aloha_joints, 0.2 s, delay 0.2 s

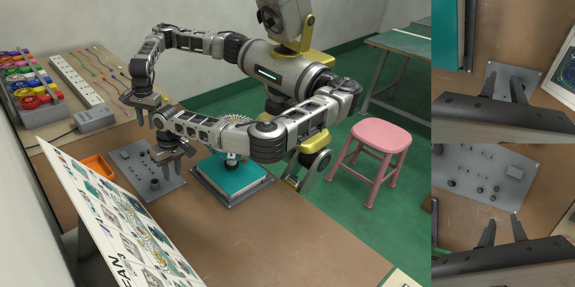R joints 91 63 -92 112 -90 86 15, 416 -269 102, 4 3 -100, 55 -84 -1, 32. L joints 88 5 -96 77 -90 83 -17, 455 -34 57, 0 0 -100, 100 1 0, 30. Torso joints 341. Base. Camera 780 585 718, -49 -61 -62, -79 61 2
[1.533, 0.095, -1.683, 1.346, -1.579, 1.455, -0.304, 0.27, 1.591, 1.099, -1.609, 1.947, -1.576, 1.498, 0.268, 0.29, 0.341, 0.000, 0.000, 0.000]

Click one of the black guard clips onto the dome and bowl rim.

[1.518, -0.121, -1.682, 1.175, -1.584, 1.459, -0.258, 0.27, 1.505, 1.106, -1.644, 1.713, -1.619, 1.445, 0.076, 0.29, 0.341, 0.000, 0.000, 0.000]
